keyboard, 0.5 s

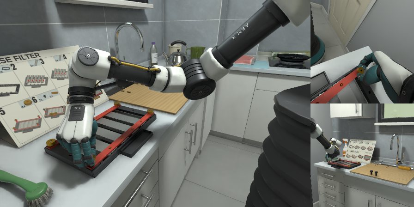R -174 309 345, 0 100 1, 3 1 -100, 17, tips 15 32 124, 24 63 125, 6 63 125, -10 43 56, -22 42 51. Base. Camera 359, -1 43 91, 100 2 0

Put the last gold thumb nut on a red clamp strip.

> d1 f1 k1 e9 x15
